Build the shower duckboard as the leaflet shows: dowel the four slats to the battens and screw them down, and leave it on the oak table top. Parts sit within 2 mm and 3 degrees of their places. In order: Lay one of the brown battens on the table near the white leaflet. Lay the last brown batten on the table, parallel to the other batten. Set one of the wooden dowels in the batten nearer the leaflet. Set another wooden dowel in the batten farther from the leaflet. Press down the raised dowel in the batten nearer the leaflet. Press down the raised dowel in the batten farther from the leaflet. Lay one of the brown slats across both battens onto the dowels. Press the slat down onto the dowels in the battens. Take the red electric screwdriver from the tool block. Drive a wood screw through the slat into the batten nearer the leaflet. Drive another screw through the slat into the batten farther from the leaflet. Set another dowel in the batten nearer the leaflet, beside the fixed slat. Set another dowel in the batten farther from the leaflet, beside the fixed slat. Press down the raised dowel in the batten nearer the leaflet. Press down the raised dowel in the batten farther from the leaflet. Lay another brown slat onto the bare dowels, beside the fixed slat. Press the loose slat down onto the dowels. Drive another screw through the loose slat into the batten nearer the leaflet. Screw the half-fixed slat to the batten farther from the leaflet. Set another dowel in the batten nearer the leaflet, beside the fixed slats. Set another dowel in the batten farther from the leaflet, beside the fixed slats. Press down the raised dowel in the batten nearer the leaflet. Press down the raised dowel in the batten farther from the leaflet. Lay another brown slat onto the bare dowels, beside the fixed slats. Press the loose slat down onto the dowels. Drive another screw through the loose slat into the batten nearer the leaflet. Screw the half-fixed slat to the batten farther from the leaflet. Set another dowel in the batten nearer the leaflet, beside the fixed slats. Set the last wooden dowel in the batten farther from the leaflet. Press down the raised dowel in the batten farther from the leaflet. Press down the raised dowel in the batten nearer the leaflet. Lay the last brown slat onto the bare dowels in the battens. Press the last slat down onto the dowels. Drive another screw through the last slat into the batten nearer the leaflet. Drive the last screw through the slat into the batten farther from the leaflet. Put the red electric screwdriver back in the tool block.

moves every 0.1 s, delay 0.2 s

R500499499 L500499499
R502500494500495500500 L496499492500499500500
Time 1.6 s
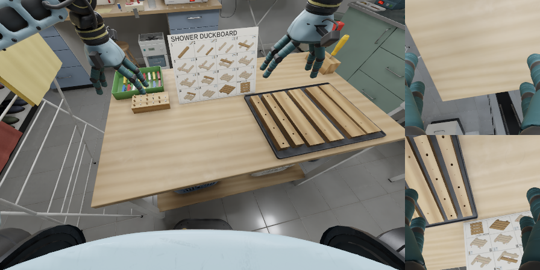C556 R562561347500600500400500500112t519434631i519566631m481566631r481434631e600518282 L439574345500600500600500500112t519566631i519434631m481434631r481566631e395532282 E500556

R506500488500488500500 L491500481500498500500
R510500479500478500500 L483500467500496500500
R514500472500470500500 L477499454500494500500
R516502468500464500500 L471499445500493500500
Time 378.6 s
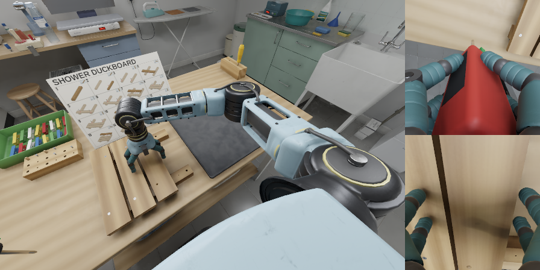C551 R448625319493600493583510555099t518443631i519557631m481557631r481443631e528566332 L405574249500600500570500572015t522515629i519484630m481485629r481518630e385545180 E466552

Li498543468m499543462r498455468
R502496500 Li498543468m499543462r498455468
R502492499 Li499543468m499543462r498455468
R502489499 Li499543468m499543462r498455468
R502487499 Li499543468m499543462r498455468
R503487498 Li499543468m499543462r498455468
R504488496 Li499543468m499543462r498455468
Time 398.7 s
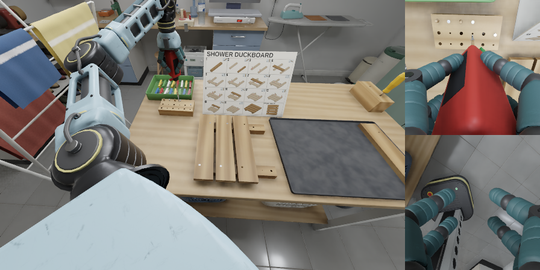C551 R617601232500600501554500416035t518474631i519526631m481526631r481474631e605553156 L470578402501600499600499495015t522515628i519484630m481485629r481518630e434546338 E546552

L538475481
L547470476
L555468473
L559471471
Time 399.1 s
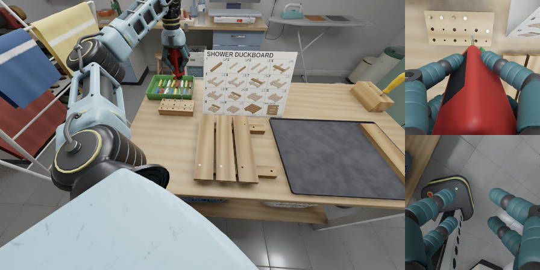C551 R617601232500600501554500416035t518474631i519526631m481526631r481474631e605553156 L478573398501600499600499495015t522515628i519484630m481485629r481518630e439544340 E546552

L561479470e532488507
L563487469e532486505
L564494468e532486503
L565498468
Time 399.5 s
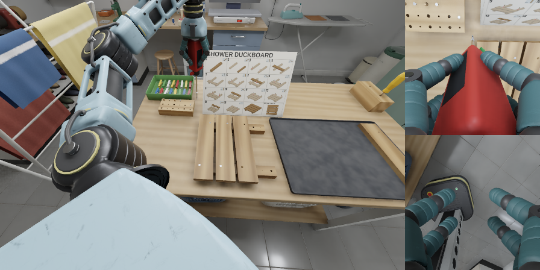C551 R617601232500600501554500416035t518474631i519526631m481526631r481474631e604553156 L499564389500600500600500495015t522515628i519484630m481485629r481518630e449540342 E546552

L565503468
L564509469
L561517470
L557522472
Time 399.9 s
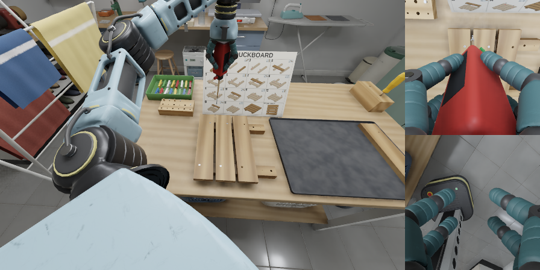C551 R617601232500600501554500416035t518474631i519526631m481526631r481474631e604553156 L519564380500600500600500495015t522515628i519484630m481485629r481518630e458538343 E546552

L549523475
L541520479
L529515485
L520510490
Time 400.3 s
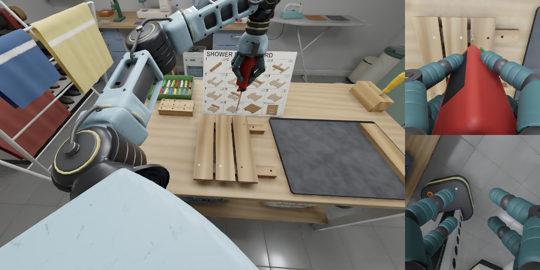C551 R617601232500600501554500416035t518474631i519526631m481526631r481474631e604553156 L542572369500600499600500495015t522515628i519484630m481485629r481518630e474539343 E546552

L510506494
hold
hold
L499498499500500499500
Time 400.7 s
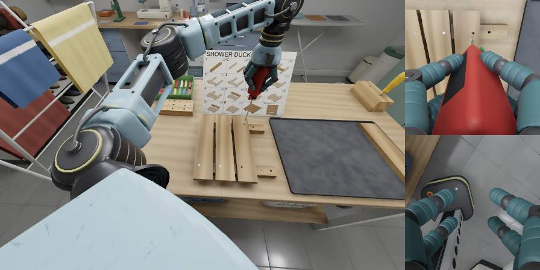C551 R616601232500600501554501416035t518474631i519526631m481526631r481474631e604553156 L549576366500600499600500495015t522515628i519484630m481485629r481518630e478540342 E546552

hold
L499499499
L498503500
L497506501
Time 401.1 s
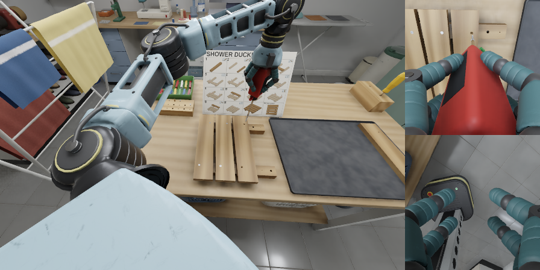C551 R617601232500600501554501416035t518474631i519526631m481526631r481474631e604553156 L549576366501600499600499495015t522515628i519484630m481485629r481518630e478540342 E546552

L497507501
L497507501
L498504500
hold
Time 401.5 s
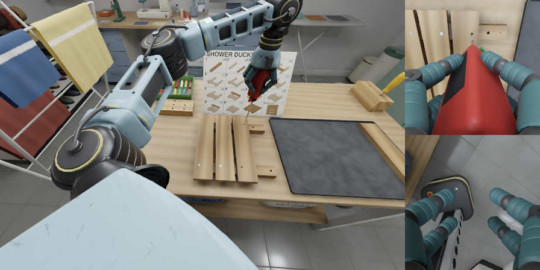C551 R617601232500600501554501416035t518474631i519526631m481526631r481474631e604553156 L549578366501600499600499495015t522515628i519484630m481485629r481518630e478541342 E546552

hold
hold
hold
hold
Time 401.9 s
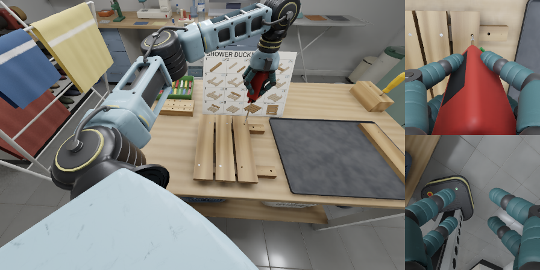C551 R617601232500600501554501416035t518474631i519526631m481526631r481474631e604553156 L549580366501600499600499495015t522515628i519484630m481485629r481518630e477542343 E546552

L497499500
hold
hold
hold
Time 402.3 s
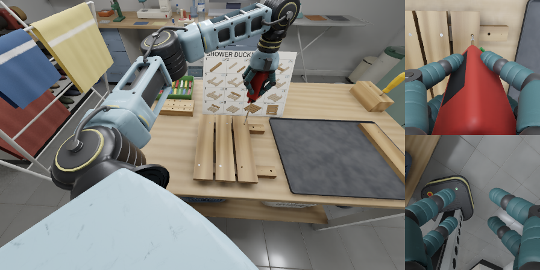C551 R617601232500600501554501416035t518474631i519526631m481526631r481474631e604553156 L548580367501600499600499495015t522515628i519484630m481485629r481518630e477542343 E546552

hold
L499501498
L499503498
L499505498
L499505499
hold
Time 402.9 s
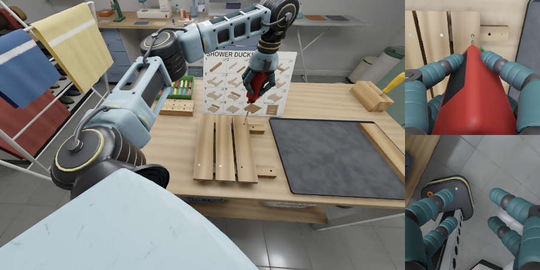C551 R617601232500600501554501416035t518474631i519526631m481526631r481474631e604553156 L548581366501600499600499495015t522515628i519484630m481485629r481518630e477542343 E546552

hold
hold
hold
L499503499
L499508499
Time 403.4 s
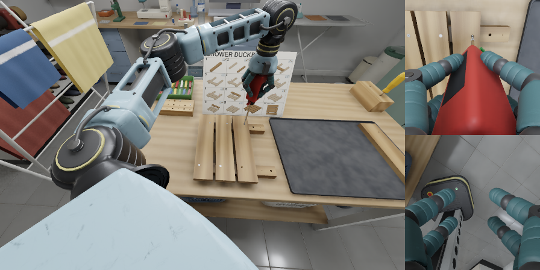C551 R617601232500600501554501416035t518474631i519526631m481526631r481474631e604553156 L548582366501600499600499495015t522515628i519484630m481485629r481518630e476543343 E546552

L498511500
L498510500
L498508500
L499506499
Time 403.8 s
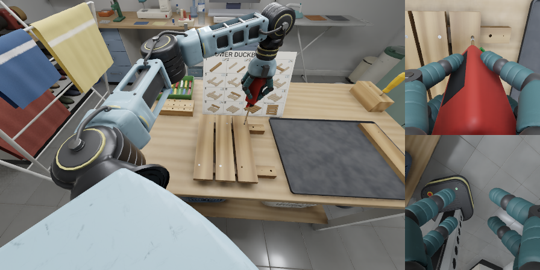C551 R617601232500600501554501416035t518474631i519526631m481526631r481474631e604553156 L548586367501600499600499495015t522515628i519484630m481485629r481518630e476544343 E546552

L499508499
L499510500
L499511501
L499511502t496470482i500544466m500542468r500454464
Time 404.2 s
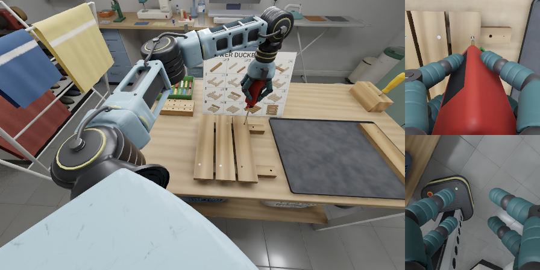C551 R617601233500600501554501416035t518474631i519526631m481526631r481474631e605553157 L549586367501600500600499495015t522515628i519484630m481485628r481518630e476545344 E546552

L499512502
hold
hold
L498512501499500500500
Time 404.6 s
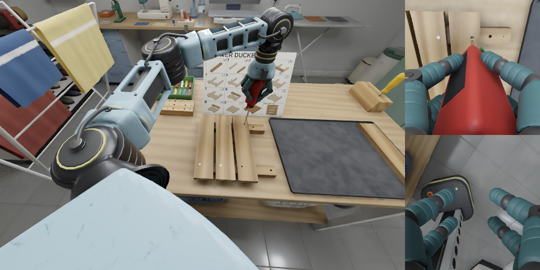C551 R617601233500600501554501416035t518474631i519526631m481526631r481474631e605553158 L549587367502600500600498495015t522515628i519484629m481485628r481518630e477545345 E546552

hold
L498512501
hold
L499512502
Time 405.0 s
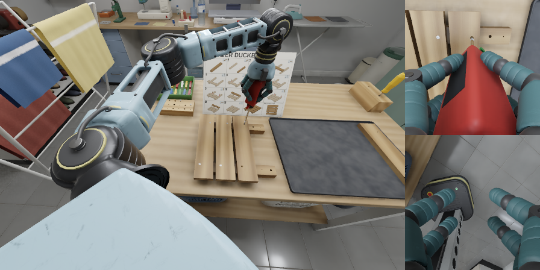C551 R617601233500600501554501416035t518474631i519526631m481526631r481474631e605553158 L549587367502600500600498496015t522515628i519484629m481485628r481518630e476545345 E546552

hold
L499512501
hold
L498512501
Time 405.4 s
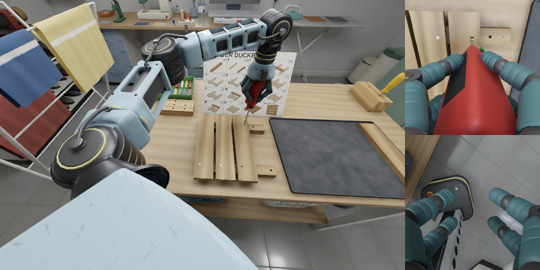C551 R617601233500600501554501416035t518474631i519526631m481526631r481474631e605553158 L549587367502600500600498496015t522515628i519484629m481485628r481518630e477545345 E546552

hold
L498512502
hold
L499512501
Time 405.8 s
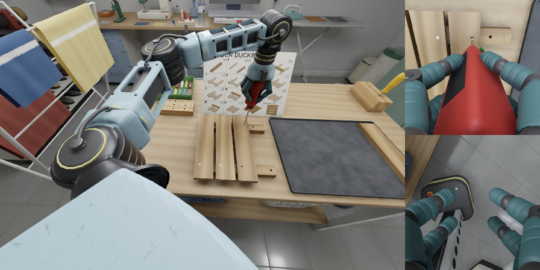C551 R617601233500600501554501416035t518474631i519526631m481526631r481474631e605553158 L549588367502600500600498496015t522515628i519484629m481485628r481518630e476546345 E546552

L499512501
L499512501
hold
L499512501
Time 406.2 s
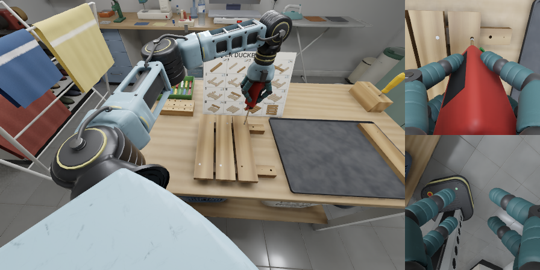C551 R617601233500600501554501416035t518474631i519526631m481526631r481474631e605553158 L549588367502600500600498496015t522515628i519484629m481485628r481518630e476546345 E546552

hold
L499512501
hold
L498512502
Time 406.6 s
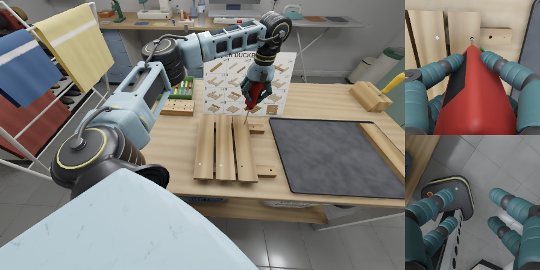C551 R617601233500600501554501416035t518474631i519526631m481526631r481474631e605553158 L549589367502600500600498496015t522515628i519484629m481485628r481518630e476546345 E546552

L498512502
L498512501
L499512501
L499512501
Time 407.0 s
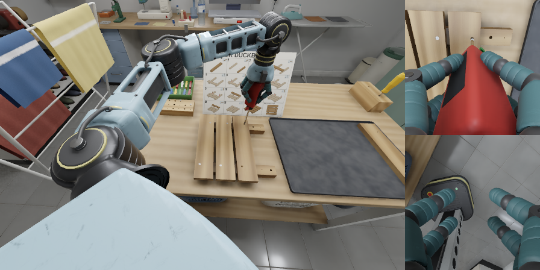C551 R617601233500600501554501416035t518474631i519526631m481526631r481474631e605553158 L549589368502600500600498496015t522515628i519484629m481485628r481518630e476546345 E546552

L499512501
L499512501
L499513501
hold
